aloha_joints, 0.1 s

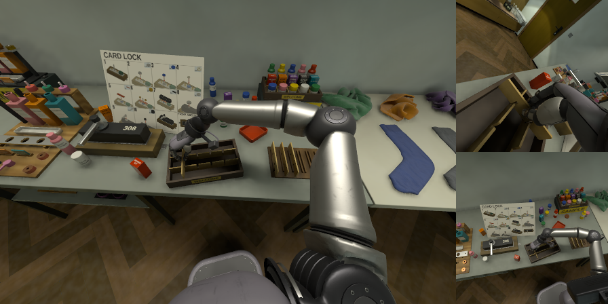R joints 107 31 72 94 -46 -48 -45, 467 66 56, -2 8 -100, -3 100 8, 0, tips 13 35 104, 18 46 105, 6 45 105, -8 32 49. Torso joints 627. Base. Head -13 52. Camera 124 -17 493, 60 -14 -78, -22 -98 0
[1.868, 0.540, 1.261, 1.640, -0.810, -0.835, -0.789, 0.00, 0.013, 0.035, 0.104, 0.018, 0.046, 0.105, 0.006, 0.045, 0.105, -0.008, 0.032, 0.049, 0.627, 0.000, 0.000, 0.000, -0.220, 0.901]

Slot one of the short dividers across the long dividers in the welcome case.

[1.879, 0.545, 1.249, 1.667, -0.838, -0.809, -0.788, 0.00, 0.016, 0.061, 0.089, 0.017, 0.031, 0.098, 0.004, 0.033, 0.097, -0.008, 0.032, 0.049, 0.627, 0.000, 0.000, 0.000, -0.220, 0.901]
